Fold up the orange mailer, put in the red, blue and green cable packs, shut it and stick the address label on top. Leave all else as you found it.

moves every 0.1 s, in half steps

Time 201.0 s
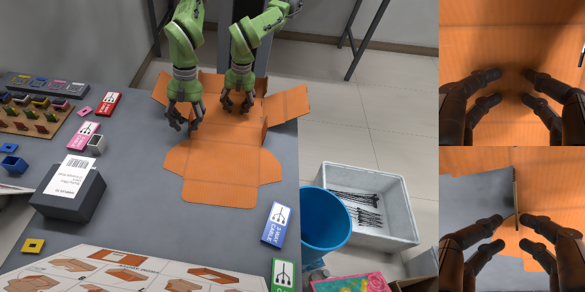C552 R480647377497598478599500486020t518482646i518518647m482517646r482483647e481588467 L519658409499600499599500486025t518522646i518480646m482480647r482520647e557600476

Rm500501500
Lt500503502m500498500
Rt500502500i500497500m500497500r500503500 Lt500502502
Rt500504500i500495500m500495500r500505500 Lr500502501
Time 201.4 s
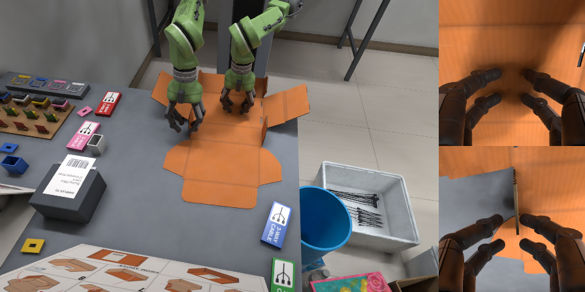C552 R480648377497597478599500486018t518483646i518517647m482517647r482483647e481589468 L519658409500600499599500486025t518521647i518480646m482479647r482519647e557600476

Rt500504500i500495500
Rt500504500i500494500m500495500r500505500 Lt500502501
Rt500504500i500494500m500495500r500505500
Rt500504500i500494500m500495500r500505500 Lr500503501
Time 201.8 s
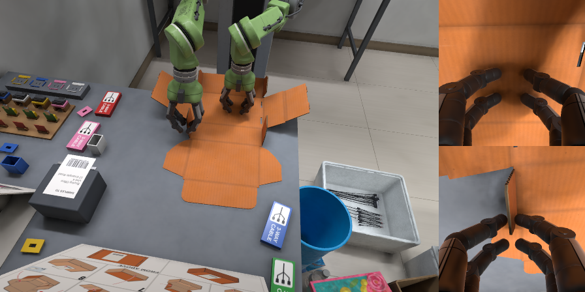C552 R480648377497597478599500486006t518488646i518510647m482511647r482489647e481589468 L519658409500600499599500486025t518521647i518480646m482479647r482519647e557600476

Rt500504500i500494499m500495500r500505500
Rt500504500i500494499m500495500r500505500 Li500493503m500500501
Rt500504500i500498500m500495500r500505500 Lt500501501
Rt500506497i500489495m500490495r500510495
Rt500519489i500471482m500473482r500528482 Lr500503501
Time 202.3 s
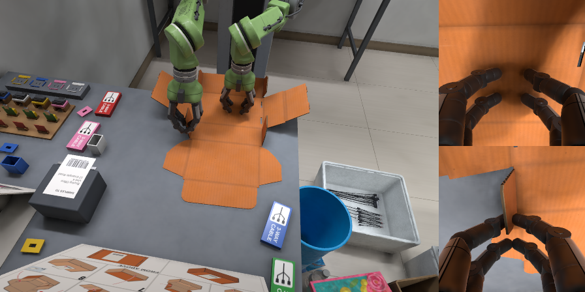C552 R480648377497597478599500486000t518492647i518507647m482506647r482494647e481589468 L519658409500600499599500486025t518521647i518480647m482479647r482520647e557600476

Rt500529479i500457465m500459466r500541466
Rt500531478i500455462m500457463r500543463 Lm500501500
Rt500531478 Lt500500501
hold
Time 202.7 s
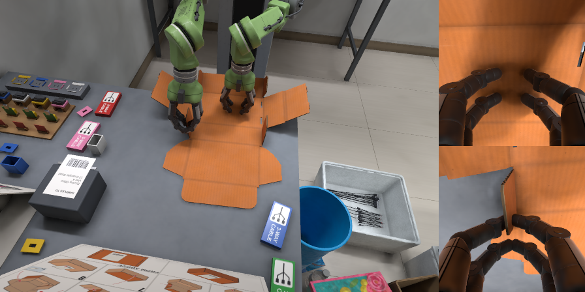C552 R480648377497597478599500486000t518493645i518506646m482504645r482496645e481589468 L519658409499600499599500486025t518521647i518480647m482479647r482520647e557600476

R500500502500500502500 Li500493502r500503500
R502486517493500503500
R505472534487500503500
R506468548483500502500
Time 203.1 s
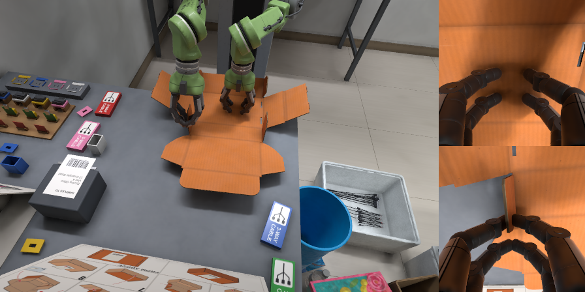C552 R481644381496596471599500486000t518493645i518506646m482504645r482496645e482593474 L519658409499600500599500486025t518521647i518480647m482479647r482521646e557600476

R506472555483500502500 Lt500499500
R508480557485500503500 Lm500501500
R508488559485500503500
R509496561485500503500 Lr500501501
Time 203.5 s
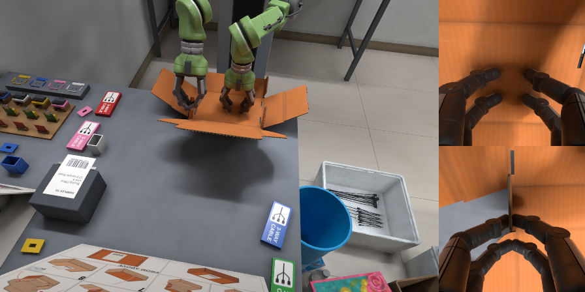C552 R482640393494591458599500486000t518493645i518505646m482504645r482496645e482601491 L519658410499600500599501486026t519520647i518478647m482480646r482520646e557600477

R509504559485500503500
R510516556485500501500 Li500496501
R510524549487500501500 Lr500503502
R508530537491498502500
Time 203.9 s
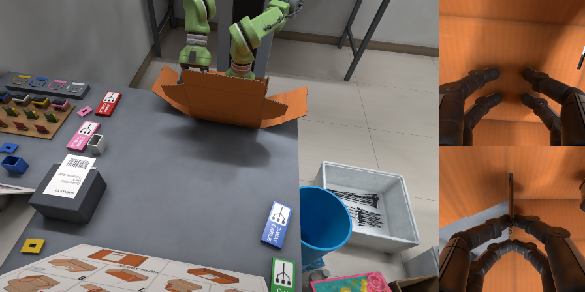C552 R483642403492585447599500486000t518494645i518505646m482504645r482496645e482608509 L519658410499600500599501486026t519519646i518477646m482480646r482520646e557600476

R505530524496498501500 L506522501t499504501i500494502m500497501r500506502
R503526513 L509502506t499505501m500496501r500507502
L512478509
L510454510m500498500r500506501
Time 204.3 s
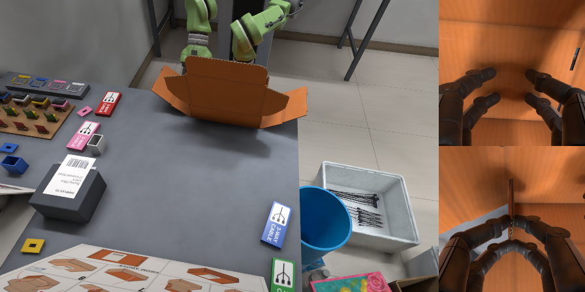C552 R484643405492583445599500486000t518494645i518506646m482505645r482496645e482609514 L520656411500600500599500486034t518523647i518473648m482477647r482525648e558600478

L510442510498500500500t500496499i500505499m500503499r500496499
L518440512487500501500t500495498i500510497m500507498r500491497
L528440512477500503500t500486495i500522492m500519493r500478492
L535440516471500504500t500499500i500503499m500501500r500497499
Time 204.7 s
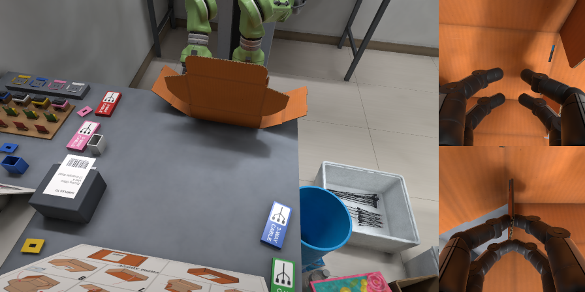C552 R484643405492583445599500486000t518494645i518506646m482505645r482496645e482609514 L524641413498599488599501486013t518515644i518486644m482488644r482513644e562600484

L539442517469500503500t500492498i500512496m500511496r500489496
L550456525471500502500t500505502i500494503m500492503r500508503
L562474536473500502500
L572486545473500502500i500493503m500492503
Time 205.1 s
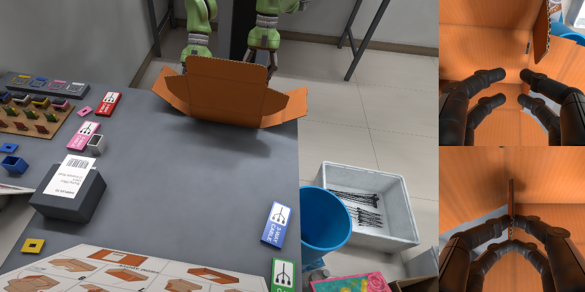C552 R484643405492583445599500486000t518494645i518506646m482505645r482496645e482609514 L535633419495594467599501486018t518518646i518483646m482483646r482517646e571604499

L572492546475500503500
L548498531485498501500r500501501
L518502510494498499500
hold
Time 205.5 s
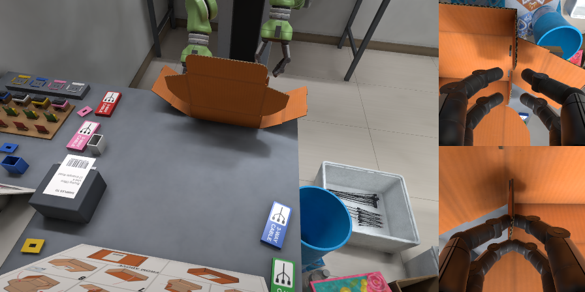C552 R484643405492583445599500486000t518494645i518506646m482505645r482496645e482609514 L543631424494590458599500486021t518519646i518481647m482481646r482519647e578607513

hold
hold
hold
L502502502
hold
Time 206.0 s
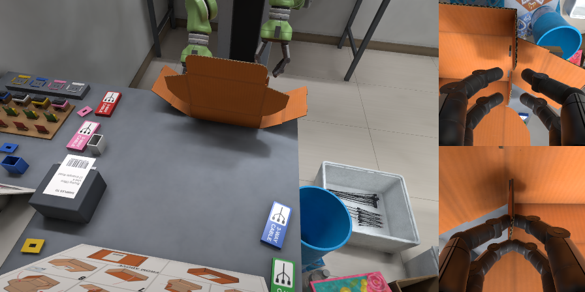C552 R484643405492583445599500486000t518494645i518506646m482505645r482496645e482609514 L543631424494591458599500486021t518519646i518481647m482481646r482519647e578607513

Rt500529480i500455462r500542465
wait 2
L502516502500506500500i500503499m500502499r500497499
L503530505500508500500t500495499i500509497m500508498r500491497
L501536504500506500500t500499500i500503499m500502499r500497499
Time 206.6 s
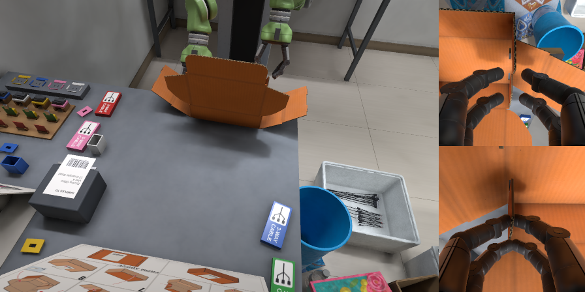C552 R484643405492583445599500486000t518494645i518505646m482505645r482496645e482609514 L544634424493591458599500483018t518518646i518484646m482483646r482516646e579608514

L500534502t500495499i500508498m500508498r500492498
L500522500t500502501i500495502m500496502r500504502
hold
hold
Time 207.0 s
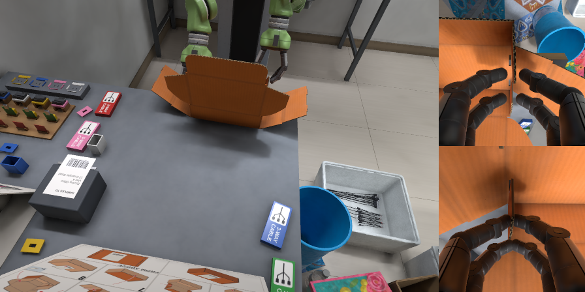C552 R484643405492583445599500486000t518494645i518505646m482505645r482496645e482609514 L544639425493591458598500482013t518516646i518487645m482486646r482513646e580609516

Lt500498500i500502500m500502500r500498500
Lt500495500i500505500m500506500r500495500
hold
Lt500496500i500505500m500505500r500495500
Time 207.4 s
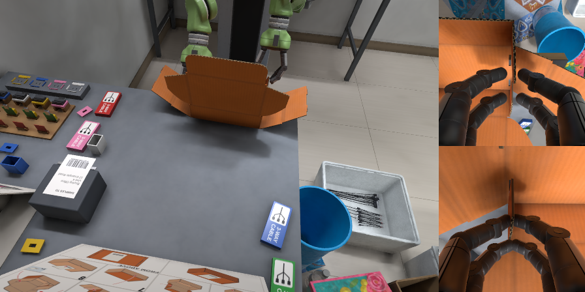C552 R484643405492583445599500486000t518494645i518505646m482505645r482496645e482609514 L544639425493591458598500482012t518514646i518486646m482486647r482514647e580609516

Lt500496500i500505500m500506500r500495500
Lt501496500i500505500m500506500r500495500
Lt501496500i500505500m500506500r500495500
Lt500495500i500505500r500495500
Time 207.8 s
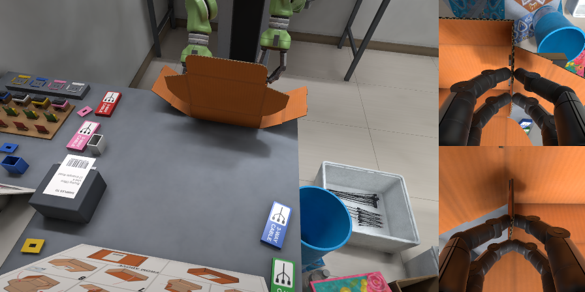C552 R484643405492583445599500486000t518494645i518505646m482505645r482496645e482609514 L544638425493591458598500482002t519509647i518492647m482493647r482508647e580609516

L498504498t500499500i500502499m500502499r500498499
L496506483t500487493i500520489m500520488r500480489
L494508464t500475484i500536474m500536473r500464474
L493510456t500467476i500544463m500545461r500456462
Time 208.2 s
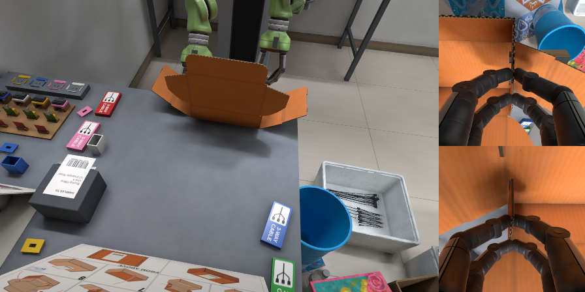C552 R484643405492583445599500486000t518494645i518505646m482505645r482496645e482609514 L543639421493591458598500482000t519507646i518494646m482495646r482505646e578609512

L491514455t500469478i500543464m500543463r500457463
L493520457
L493524457i500543465
L493530459
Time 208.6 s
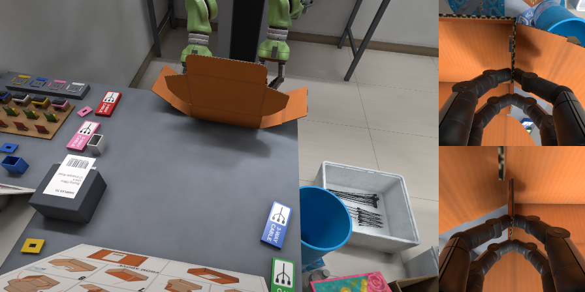C552 R484643405492583445599500486000t518494645i518505646m482505645r482496645e482609514 L542641412493591459598500482000t519506645i518494645m482496645r482505645e575610505

L493534466
L495534476
L499532487
Ri499455461 L499532494r500459467
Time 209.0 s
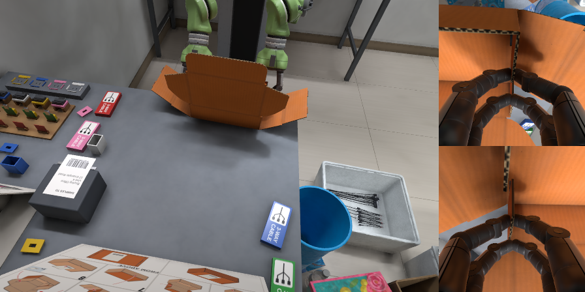C552 R484643405492583445599500486000t518494645i518505646m482505645r482496645e482609514 L540644408493590458598500482000t519506645i518494645m482495645r482504643e574610501

L499530494502500500500
L501528496m500545462r500462470
hold
hold
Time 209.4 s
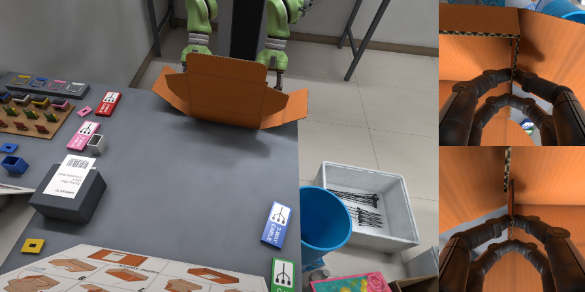C552 R484643405492583444599500486000t518494645i518505646m482505645r482496645e482609514 L540645407492590457598500482000t518506645i518494645m482494646r482502642e574610501

R499504496500500500500
hold
R501506496
hold
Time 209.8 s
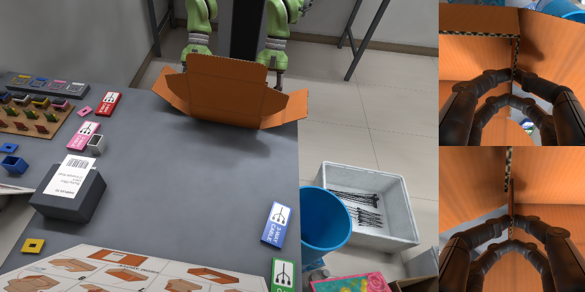C552 R484643405492582443599500486000t518494645i518505646m482505645r482496645e482610515 L540645407492590457598500482000t518506645i518494645m482494646r482502642e574611502

Rt500525484i499460468m500462471r500537471
Rt500511495i500480490m500482491r500518491
Rt500499500i500500501m500501500r500499500
Rt500499500i500501500m500502500r500498500
Rt500499500i500502500m500502500r500496500
Rt500499499i500502499m500502499r500496500
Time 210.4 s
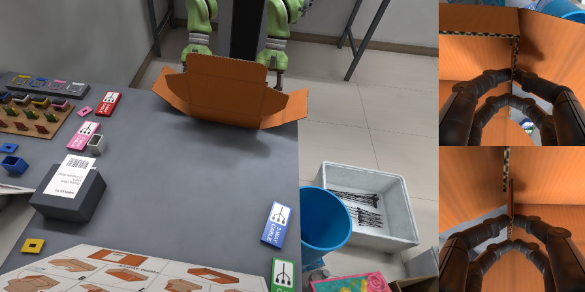C552 R484643405492582444599500486001t518491646i518508647m482508646r482494645e482610514 L540645407492590457598500482000t518506645i518494645m482494646r482502642e574611501

Rt500496499i500505499m500504499r500493500
Rt500493500i500509499m500507500r500489501
Rt500493501i500507500m500507501r500488502
Rr500489503
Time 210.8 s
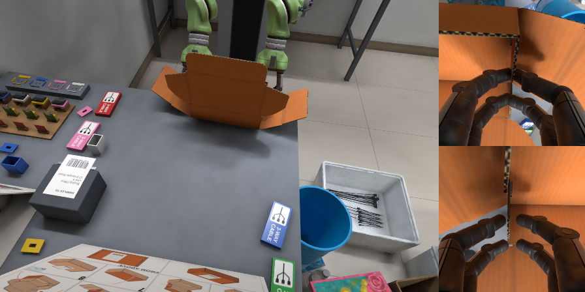C552 R484643405492583444599500486014t518485645i518514646m482514646r482486645e482610514 L540645407492590457598500482000t518506645i518494645m482494646r482502642e574611502

R501504496502500498500t500499501r500497502
R504512509519502496500t500501501r500501501
R507524524536504496500r500503500
R510524529543506493500
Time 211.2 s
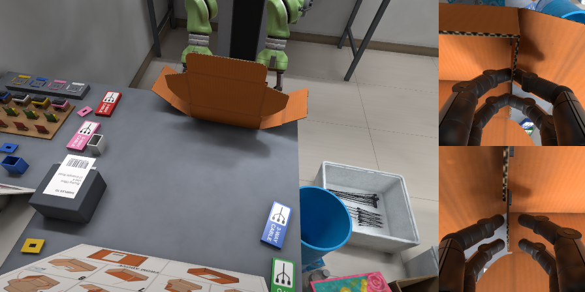C552 R485645408493589455599500485016t518484647i518516646m482516646r482483647e482608511 L540645407492590457598500482000t518506645i518494645m482494646r482502642e574611501

R510518529544506493500
R510512529545506491500
R510512529543506493500t500502500i500500501m500499501r500502500
R506510520530504494500t500501500i500496501m500496501r500505500
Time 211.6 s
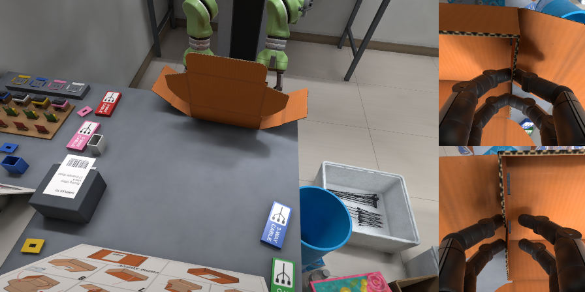C552 R487648416497599484598500480015t518484647i518516646m482516646r482484647e483601501 L540645407492590457598500482000t518506645i518494645m482494646r482502642e574611502

Rm500495500r500505500
R500504498504500499500i500494500m500494500r500505500
Ri500494500m500494500r500506500
Ri500494500m500494500r500506500
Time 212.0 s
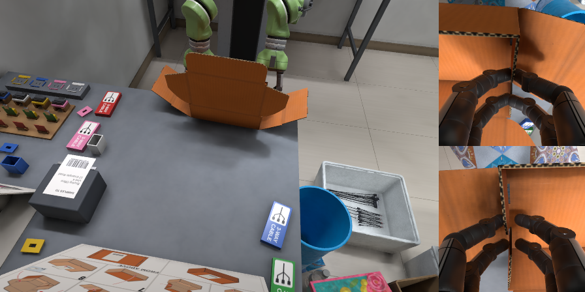C552 R487649417498599489598500480009t518485647i518510647m482510647r482489647e483600499 L540645407492590457598500482000t518506645i518494645m482494646r482502642e574611502

Ri500494500m500494500r500506500
Rt500505498i500493497m500493497r500507497
Rt500519491i500476485m500475485r500525485
Rt500530483i500463471m500460469r500540469
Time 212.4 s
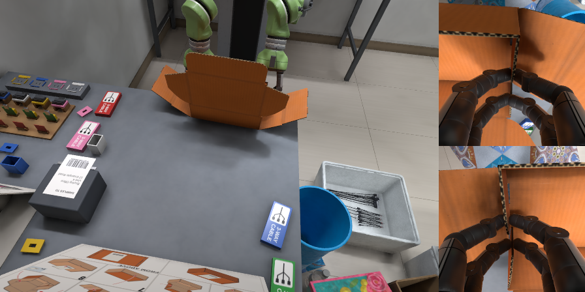C552 R487649417498599489598500480000t518488645i518503645m482507647r482493647e483600499 L540645407492590457598500482000t518506645i518494645m482494646r482502642e574611502

Rt500532480i500460465m500456462r500544462
R500514498t500530480i500461466
R500526498
R500526498t500529481r500543464
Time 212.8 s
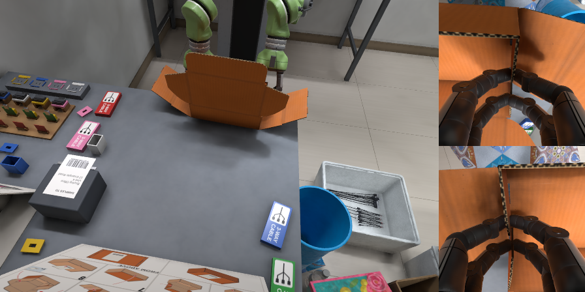C552 R487649417498599489598500480000t518491644i518503644m482506645r482494645e483600499 L540645407492590457598500482000t518506645i518494645m482494646r482502642e574611502

R500526498m500457464r500542465
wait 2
R498528498t500527483i500463470m500460468r500540468
R498530498t500522487i500470478m500466476r500534476
R498532498504500499500t500518490i500474483m500470481r500529481
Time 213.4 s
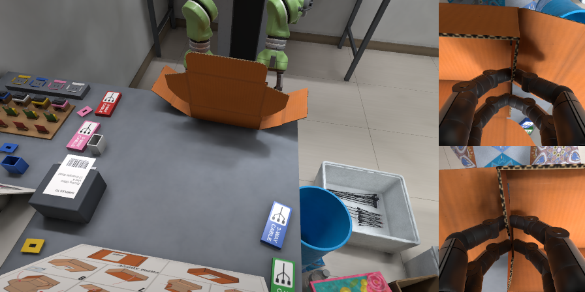C552 R487650417498599488598500480000t518491644i518503644m482506645r482494645e483601499 L540645407492590457598500482000t518506645i518494645m482494646r482502641e574611502

R498536498t500515493i500478487m500474485r500526485
R498538498t500513494i500480489m500476487r500523487
R496536499t501512495i500482490m500478488r500520490
R495534503t501511495i500484491m500478489r500518491
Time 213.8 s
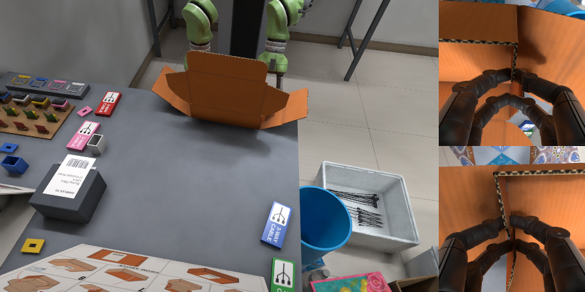C552 R488651416498599489598500480000t518490645i518503644m482508646r482495644e483601499 L540646406492590458598500482000t518506645i518494645m482494646r482502642e573611501

R495536503506500499500i500485492m500479490r500517492
Rt500510496m500480491r500516493
Ri500486493
Rt500509496i500486494m500481491r500515493
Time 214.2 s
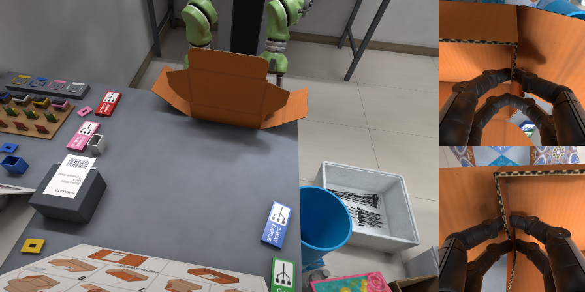C552 R488652417498600490598500480000t518490645i518503644m482508646r482495644e483601498 L540646406492590458598500482000t518506645i518494645m482494646r482502642e573611501

hold
hold
Rt501509497i500487494
Rr500515494 L498504498
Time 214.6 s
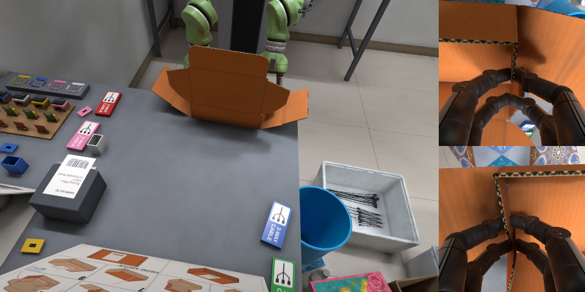C552 R487652417498600490598500480000t518490645i518503644m482508646r482495644e483601498 L540646406492591458598500482000t518506645i518494645m482494646r482502642e573611501

hold
hold
R496526501502502500500
L498504498500500500500
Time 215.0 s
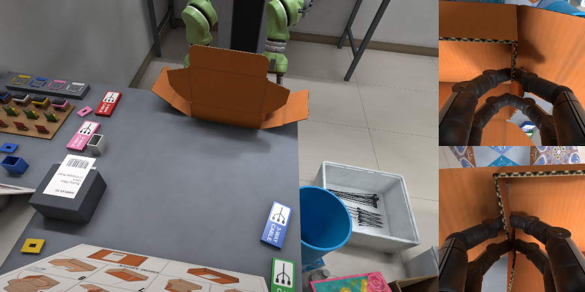C552 R487652417498600490598500480000t518490645i518503644m482508646r482494645e483601498 L540646406492591459598500482000t519506645i518494645m482494646r482502642e573610500

hold
Lm500544462r500463470
hold
Lt500472480i500541467m500542465r500465471
Lt500486492i500522488m500522487r500483489
Lt500501500i500499501m500497501r500503500
Lt500502500i500498501m500495501r500505500
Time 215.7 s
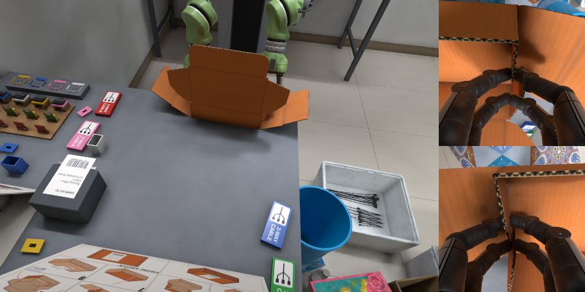C552 R487652417498599490598500480000t518490645i518503644m482508646r482494645e483601498 L540646406492591459598500482000t519508645i518493646m482492647r482504642e573610500

Lt500502500i500497500m500495500r500505500
Lt500502500m500495500r500505500
Lt500503500i500497500
Lt500506500i500494500m500493500r500509503
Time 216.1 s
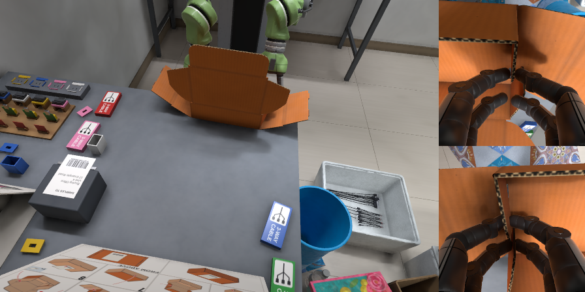C552 R487652417498599490598500480000t518490645i518503644m482508646r482494645e483601498 L540646406492591459598500482004t519510645i518490646m482487647r482507642e573610500

Lt500505501i500494501m500495500r500512505
R498524502 Lt500504501r500513506
Lt500503501i500496500m500498500r500513505
L503486497509500498500t500508501i500492500m500494500r500517504
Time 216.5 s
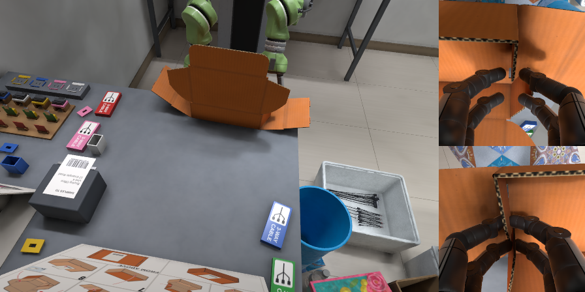C552 R487652417498599490598500480000t518490645i518503644m482508646r482494645e483601498 L540646406493591459598500482016t519516646i518484646m482482647r482518647e573610500

L507454495521502496500t500513500i500487500m500489500r500522502
L521436488531502499500t500516500i500483500m500484500r500525500
L542440485536504502500t500514500i500485500m500486500r500511498
L570454481537504510500t500508500r500501498
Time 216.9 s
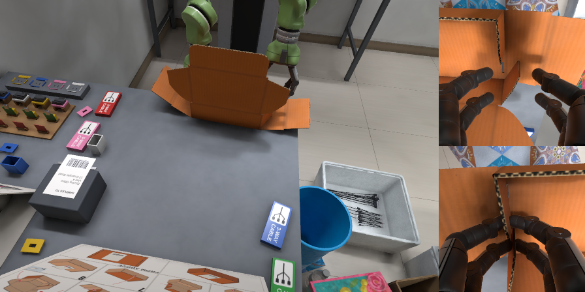C552 R487652417498599490598500480000t518490645i518503644m482508646r482494645e483601498 L547634405492598480598504480050t519534647i518467647m482467647r482540647e571602488

L597470476535504516500
L612486475534504522500
L616494474532504523500
L614506474525502528500r500499500
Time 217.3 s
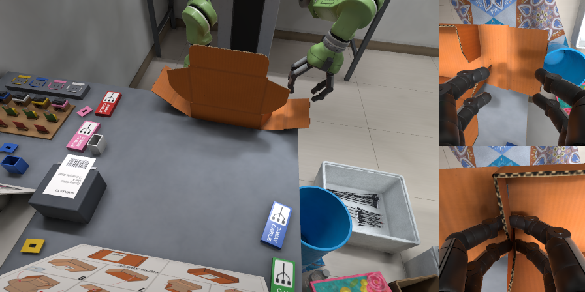C552 R487652417498599490598500480000t518490645i518503644m482508646r482494645e483601498 L570631401475597503595525481055t519535647i518464646m482464647r482536646e579591474

L612520475515500532500
L592544481507500532500
L564568487504500528500
L528584494504500519500
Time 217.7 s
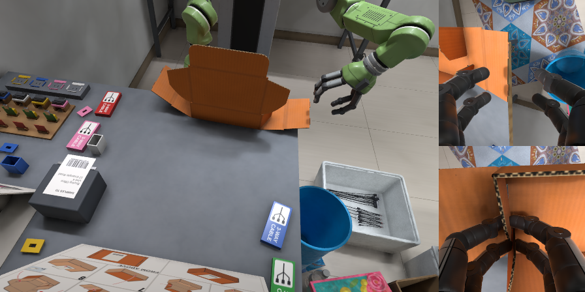C552 R487652417498599490598500480000t518490645i518503644m482508646r482494645e483601498 L587640398454588510586547483055t519535647i518464646m482464647r482536646e592590465

L498584498501498513500
L485564501500498508500
L488532499
hold
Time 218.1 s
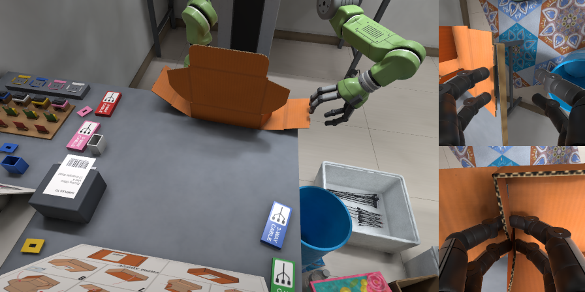C552 R487652417498599490598500480000t518490645i518503644m482508646r482494645e483601498 L585650398449585510584552484055t519535647i518464646m482464647r482536646e594594464

hold
hold
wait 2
L497504497
L495504497
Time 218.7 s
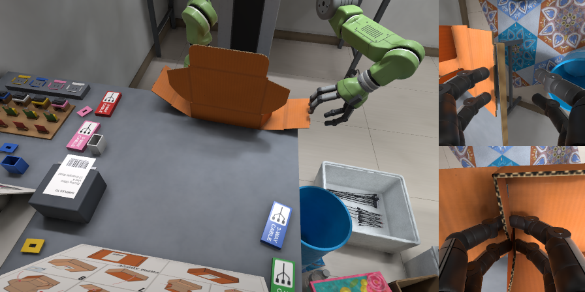C552 R487652417498599490598500480000t518490645i518503644m482508646r482494645e483601498 L585650398449586510584552484055t519535647i518464646m482464647r482536646e594595465

L497504497
hold
hold
L478472499486500489500t500497500i500503500m500504500r500497500
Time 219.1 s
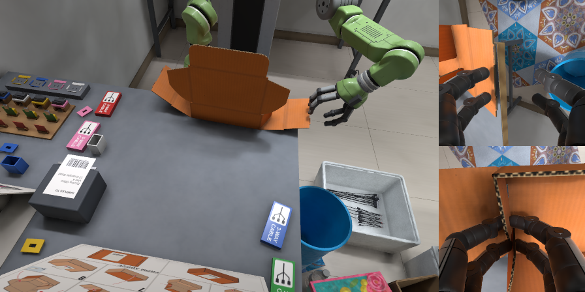C552 R487652417498599490598500480000t518490645i518503644m482508646r482494645e483601498 L585650398449586510584552484055t519535647i518464646m482464647r482536646e594595464

Re500506500 L456442503472498479500t500491500i500509500m500509500r500491500e458514562
L439438505464496476500t500488500i500512500m500512500r500488500
L431452505460494479500t500496499i500505499m500506499r500494499
L425466504457494482500t500485495i500522493m500523492r500478493
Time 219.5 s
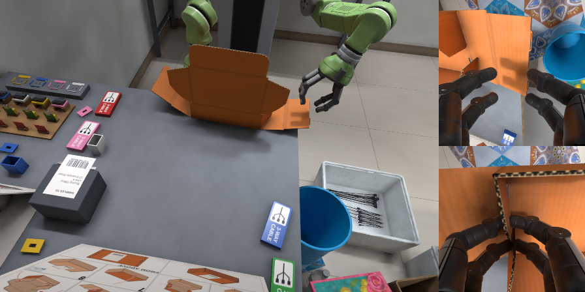C552 R487652417498600490598500480000t518490645i518503644m482508646r482494645e483601498 L572638398465592483592530475036t519526646i518474646m482475646r482526646e584600479

L421474503456494484500t500498500i500503500m500503500r500497500
L420482503454492486500t500491498i500512497m500513496r500488497
L420490503454490488500t500482494i500524490m500523490r500476490
L420498501453488490500t500503501i500495502m500494502r500505502
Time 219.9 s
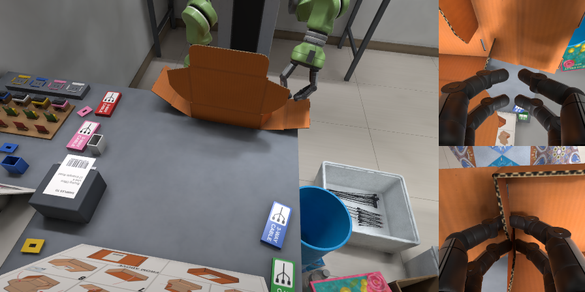C552 R487652417498599490598500480000t518490645i518503644m482508646r482494645e483601498 L556634398477584451596511474000t519510642i518494640m482494640r482507640e578608497

L423508497455488492500
L438524495464490496500
L459538493474492496500t500505502
L475552491484494497500
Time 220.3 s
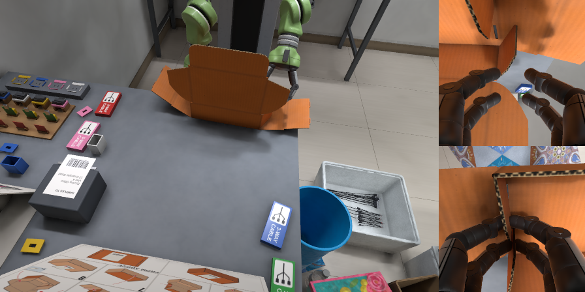C552 R487652417498599490598500480000t518490645i518503644m482508646r482494645e483601498 L546637397484572433598502479029t519523646i518478646m482478646r482522646e577613509

L482556490490496498500
L478540497
L472518508498500500500
L466506513
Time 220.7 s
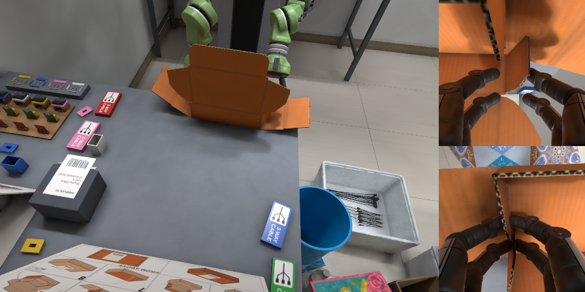C552 R487652417498599490598500480000t518490645i518503644m482508646r482494645e483601498 L541643397486569429598500481030t519523647i518477646m482477646r482523646e578615511

L464506515
L463504512
L463504510
L462504506
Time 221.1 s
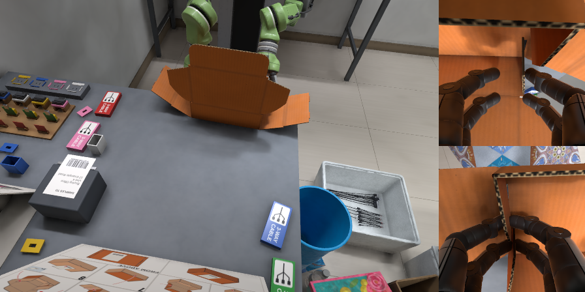C552 R487652417498600490598500480000t518490645i518503644m482508646r482494645e483601498 L533644400486569429598500481030t519523647i518477646m482477646r482523646e577615511

L467504501
L495504497
L525504497
L542496495
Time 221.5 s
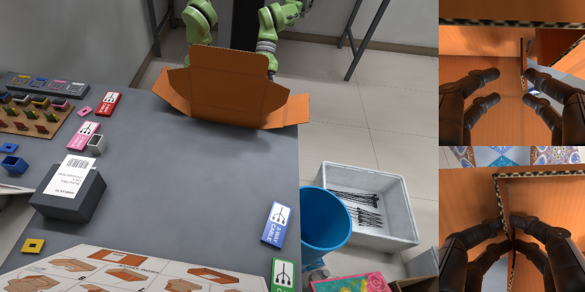C552 R487652417498600490598500480000t518490645i518503644m482508646r482494645e483601498 L534644400486569429598500481030t519523647i518477646m482477646r482523646e577615511

L541484491502500498500
L534468493519502498500
L529458500535504499500
L526450504543506499500
